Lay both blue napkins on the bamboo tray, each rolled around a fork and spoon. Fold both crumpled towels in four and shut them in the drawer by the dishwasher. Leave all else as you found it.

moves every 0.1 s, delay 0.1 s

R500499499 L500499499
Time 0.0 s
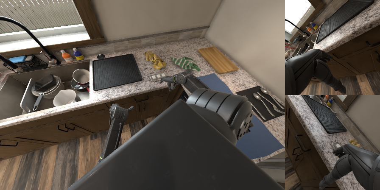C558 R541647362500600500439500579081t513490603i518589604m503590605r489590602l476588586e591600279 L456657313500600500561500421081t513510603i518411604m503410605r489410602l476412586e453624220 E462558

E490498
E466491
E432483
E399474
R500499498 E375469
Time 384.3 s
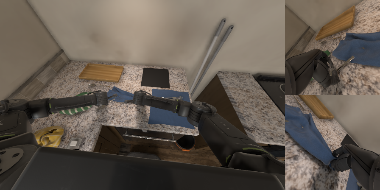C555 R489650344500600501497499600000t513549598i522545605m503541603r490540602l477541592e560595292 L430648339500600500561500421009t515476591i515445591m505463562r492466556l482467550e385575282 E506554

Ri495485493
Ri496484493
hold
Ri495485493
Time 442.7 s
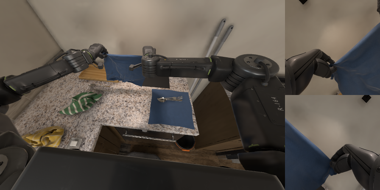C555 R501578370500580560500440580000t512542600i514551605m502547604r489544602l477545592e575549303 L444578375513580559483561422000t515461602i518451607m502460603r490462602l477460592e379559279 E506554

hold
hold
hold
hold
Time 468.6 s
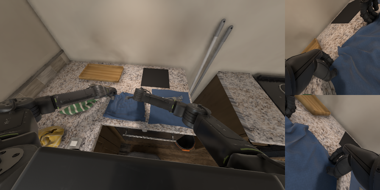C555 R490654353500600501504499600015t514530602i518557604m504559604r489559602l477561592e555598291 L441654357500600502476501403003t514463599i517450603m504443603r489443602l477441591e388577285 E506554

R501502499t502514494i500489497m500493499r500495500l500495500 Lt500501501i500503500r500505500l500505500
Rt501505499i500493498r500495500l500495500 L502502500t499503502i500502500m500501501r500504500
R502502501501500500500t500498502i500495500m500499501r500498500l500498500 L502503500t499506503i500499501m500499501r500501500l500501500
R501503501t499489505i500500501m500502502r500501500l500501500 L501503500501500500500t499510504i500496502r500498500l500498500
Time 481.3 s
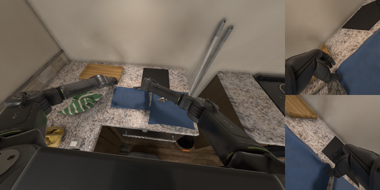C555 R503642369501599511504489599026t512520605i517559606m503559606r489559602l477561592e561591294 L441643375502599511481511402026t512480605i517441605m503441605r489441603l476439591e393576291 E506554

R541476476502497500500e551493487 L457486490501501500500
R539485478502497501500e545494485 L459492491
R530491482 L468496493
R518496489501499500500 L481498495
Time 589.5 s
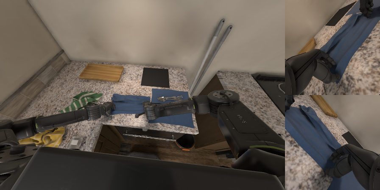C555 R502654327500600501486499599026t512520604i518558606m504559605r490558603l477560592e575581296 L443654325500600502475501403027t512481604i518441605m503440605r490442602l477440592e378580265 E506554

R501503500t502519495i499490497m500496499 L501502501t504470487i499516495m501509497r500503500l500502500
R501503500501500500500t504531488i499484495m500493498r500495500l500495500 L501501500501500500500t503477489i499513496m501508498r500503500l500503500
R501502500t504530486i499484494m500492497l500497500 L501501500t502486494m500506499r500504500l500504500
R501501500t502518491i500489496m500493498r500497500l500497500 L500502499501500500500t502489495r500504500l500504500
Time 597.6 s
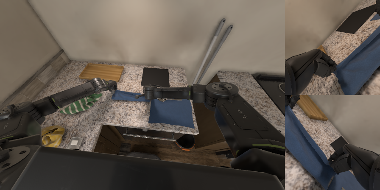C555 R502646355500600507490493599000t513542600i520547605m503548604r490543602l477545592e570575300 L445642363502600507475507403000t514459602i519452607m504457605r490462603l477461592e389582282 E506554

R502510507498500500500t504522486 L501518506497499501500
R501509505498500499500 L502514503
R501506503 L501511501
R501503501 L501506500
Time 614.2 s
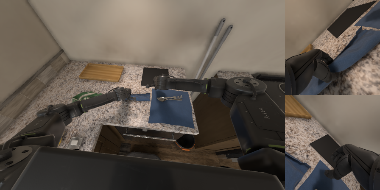C555 R520632364500599512501488599035t512516604i518563605m503563605r490563602l477566592e582566298 L471653353501600501489501401023t513477604i517442605m504441605r489445602l477443592e405595288 E506554

Lt499500500r500502500
Lm500501500r500502500l500502500
hold
hold
hold
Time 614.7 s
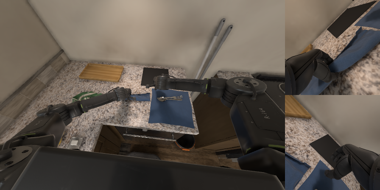C555 R520632364500599512501488599035t512516604i518563605m503563605r490563602l477566592e582566298 L471653353501600501489501401021t513477604i517443605m504443605r489447602l477446592e405595288 E506554

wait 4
Lt500501500l500499500
L500499499501500500500r500498500l500497500
Li500501500m500501500r500496500l500496500
Lt500496499r500501500l500501500
Ll500502500
L500500499501499501500i500501500
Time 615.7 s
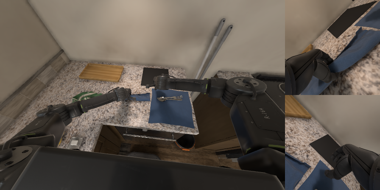C555 R520632364500599512501488599035t512516604i518563605m503563605r490563602l477566592e582566298 L471653353501600502489502401020t513476604i517444605m504444605r489446603l477444592e405595288 E506554

Lt500497500
L501500499501500500500
L501499499501500500500l500501500
L500499499i500501500m500501500r500501500
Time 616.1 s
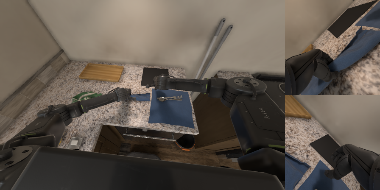C555 R520632364500599512501488599035t512516604i518563605m503563605r490563602l477566592e582566298 L471653353500600503490503401016t513473604i517444605m504444605r489447603l477446592e405596288 E506554

L500499499501500500500t500499500r500502500
Ll500501500
Lt500498500i500501500m500501500
Ll500501500
Li500501500m500501500r500502499l500501500
Li500502500m500501500l500501500
Lt500498500l500501500
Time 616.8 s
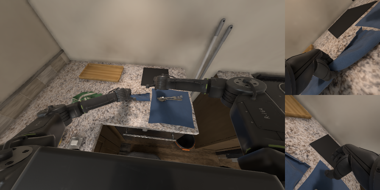C555 R520632364500599512501488599035t512516604i518563605m503563605r490563602l477566592e582566298 L471653353500600504490504401014t513472604i517446605m504445605r489448603l477448592e405596288 E506554

Lm500501500r500502500l500501500
Lt500497499m500502500l500501500
Li500501500r500503500l500502500
hold
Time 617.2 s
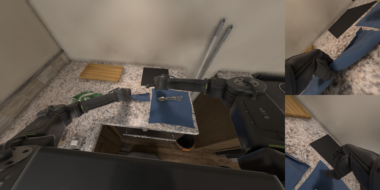C555 R520632364500599512501488599035t512516604i518563605m503563605r490563602l477566592e582566298 L471653353500600504490504401012t513472604i517447605m504446605r489449603l477449592e405596288 E506554

Lt500499500
hold
Lt500500501
hold
Lt500499500
Lm500501500r500503500l500501500
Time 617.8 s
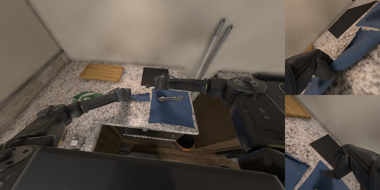C555 R520632364500599512501488599035t512516604i518563605m503563605r490563602l477566592e582566298 L471653353500600504490504401012t512472605i517448605m504448605r489451603l476451592e405596288 E506554

Lt500497499i500502500
L500500498501500500500t501495499m500502500
hold
L500500498i500502500l500501500
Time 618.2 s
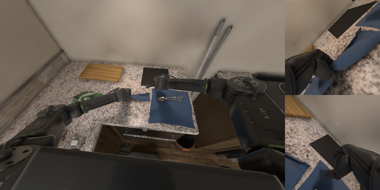C555 R520632364500599512501488599035t512516604i518563605m503563605r490563602l477566592e582566298 L471653353500600504490504401010t513471605i517449605m504449605r489452603l476451592e405596288 E506554

Lt500495499m500501500r501503499
Lt500497499
Ll501501500
Lr500503499
hold
Lt500498500
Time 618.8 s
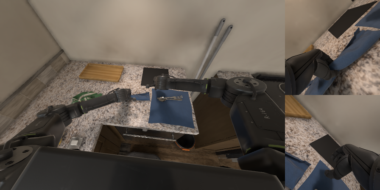C555 R520632364500599512501488599035t512516604i518563605m503563605r490563602l477566592e582566298 L471653353500600505490505401009t513471605i517449606m504450605r489452603l477453592e405596288 E506554

hold
Li500501500
Ll500501500
Lt500497499
Lm500501500r500503499
hold
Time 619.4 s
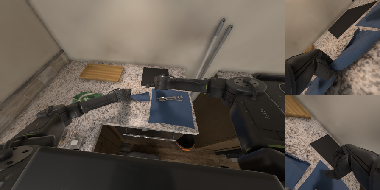C555 R520632364500599512501488599035t512516604i518563605m503563605r490563602l477566592e582566298 L471653353500600505490505401010t513472605i517449606m504450605r489453603l477454592e405596288 E506554

hold
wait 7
L500499499
L500498499
L500496499
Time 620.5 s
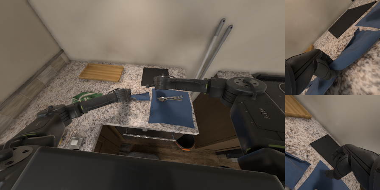C555 R520632364500599512501488599035t512516604i518563605m503563605r490563602l477566592e582566298 L471653353500600505490505401009t513472605i517449606m504451605r489454603l477454592e405596288 E506554

L500495499
L500494499
L501494499
L501494499
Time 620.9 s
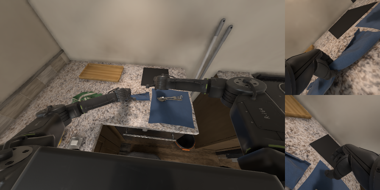C555 R520632364500599512501488599035t512516604i518563605m503563605r490563602l477566592e582566298 L471652353500600505490505401008t513470604i517449606m504451605r489456602l477454592e404595288 E506554

L501494499
L500493499
L500493499
L500494499
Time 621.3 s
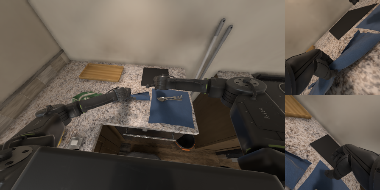C555 R520632364500599512501488599035t512516604i518563605m503563605r490563602l477566592e582566298 L471650353500600505490505401008t513470604i517449606m504451605r489456602l477454592e404595288 E506554

L501495499
L501496499
L501496499
hold
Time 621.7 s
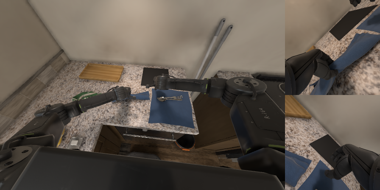C555 R520632364500599512501488599035t512516604i518563605m503563605r490563602l477566592e582566298 L471648353500600505490505401008t513470604i517449606m504451605r489456602l477454592e404594288 E506554

hold
hold
hold
hold
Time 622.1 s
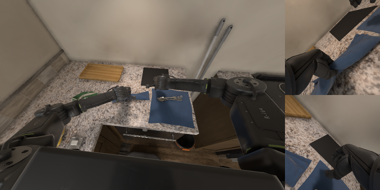C555 R520632364500599512501488599035t512516604i518563605m503563605r490563602l477566592e582566298 L471648353500600505490505401006t513469604i517450606m504451605r489456602l477454592e404594288 E506554

hold
hold
hold
hold
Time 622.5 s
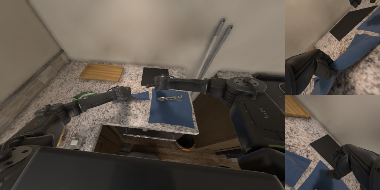C555 R520632364500599512501488599035t512516604i518563605m503563605r490563602l477566592e582566298 L471648353500600505490505401006t513469604i517450606m504451605r489456602l477454592e404594288 E506554

hold
hold
hold
L500498498
L500497498
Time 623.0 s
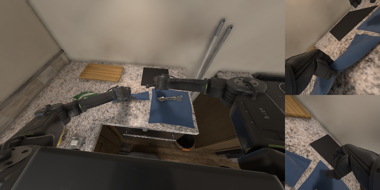C555 R520632364500599512501488599035t512516604i518563605m503563605r490563602l477566592e582566298 L471648353500600505490505401006t513469604i517450606m504451605r489456602l477454592e404594288 E506554

L500495499
L500493499
L500492499
L500491499
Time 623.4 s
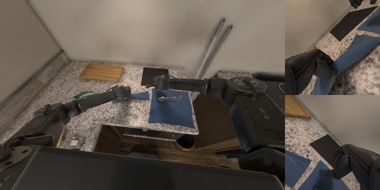C555 R520632364500599512501488599035t512516604i518563605m503563605r490563602l477566592e582566298 L471647353500600505490505401006t513469604i517450606m504451605r489456602l477454592e404594288 E506554

L500492499
L500492499
L500492499
L500491499
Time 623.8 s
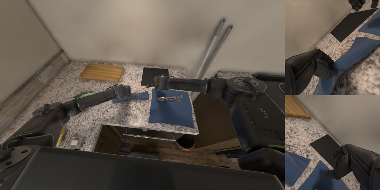C555 R520632364500599512501488599035t512516604i518563605m503563605r490563602l477566592e582566298 L471644353500600505490505401006t513469604i517450606m504451605r489456602l477454592e403593289 E506554

L500491499
L500492498
L501493498
L501493498
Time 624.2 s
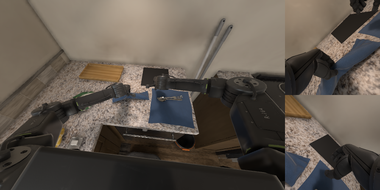C555 R520632364500599512501488599035t512516604i518563605m503563605r490563602l477566592e582566298 L471642353500600505490505401006t513469604i517450606m504451605r489456602l477454592e403592289 E506554

L500494499
hold
L500497499
hold
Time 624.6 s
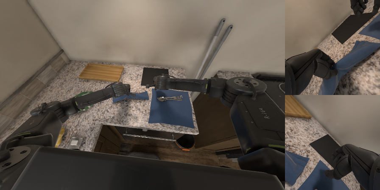C555 R520632364500599512501488599035t512516604i518563605m503563605r490563602l477566592e582566298 L471640353500600505490505401006t513469604i517450606m504451605r489456602l477454592e402592289 E506554

hold
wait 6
Lt500495499i500503499m500501500
Lt501491497i500505498m500502499
hold
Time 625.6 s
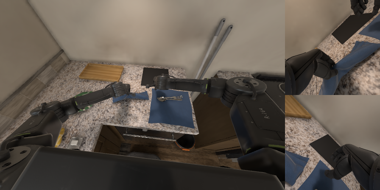C555 R520632364500599512501488599035t512516604i518563605m503563605r490563602l477566592e582566298 L471640353500600505490505401004t513468604i517451605m504451605r489456602l477454592e402592289 E506554

Lm500502499
hold
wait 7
L500497499
L501495499
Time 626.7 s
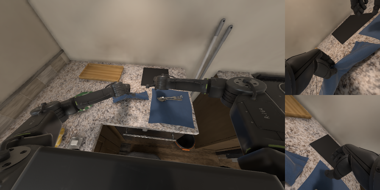C555 R520632364500599512501488599035t512516604i518563605m503563605r490563602l477566592e582566298 L471640353500600505490505401000t513464603i517452605m504452604r489456602l477454592e402592289 E506554

L501492499e499495504
L501490499
L500488499
L500488499
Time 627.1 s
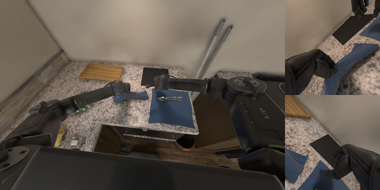C555 R520632364500599512501488599035t512516604i518563605m503563605r490563602l477566592e582566298 L471637353500600505490505401000t513464603i517452605m504452604r489456602l477454592e402590290 E506554

L500488499
L501488499
L501488499
L501490499
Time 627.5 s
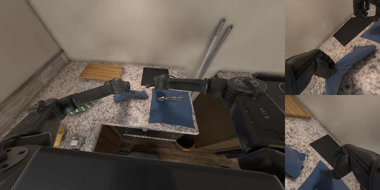C555 R520632364500599512501488599035t512516604i518563605m503563605r490563602l477566592e582566298 L471633353500600505490505401000t513464603i517452605m504452604r489456602l477454592e401589291 E506554

L500492499
L500494499
hold
L500497499
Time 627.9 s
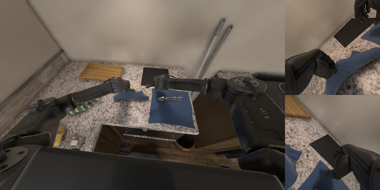C555 R520632364500599512501488599035t512516604i518563605m503563605r490563602l477566592e582566298 L471631353500600505490505401000t513464603i517452605m504452604r489456602l477454592e401588291 E506554

hold
hold
hold
hold
